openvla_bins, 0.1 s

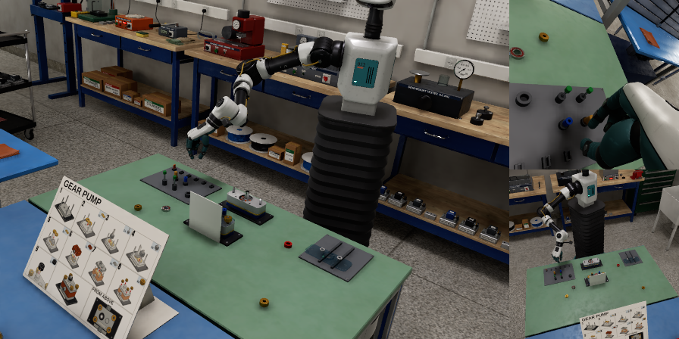R -228 -53 1897, -12 91 40, -96 0 -28, 6, tips 15 32 124, 16 62 125, 6 43 74, -10 40 66, -21 39 60. Base. Camera 905, 9 -90 -43

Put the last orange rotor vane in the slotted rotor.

112 126 143 126 157 141 17 128 128 128 128 128 128 128 128 128 128 128 128 128 128 128 128 128 128
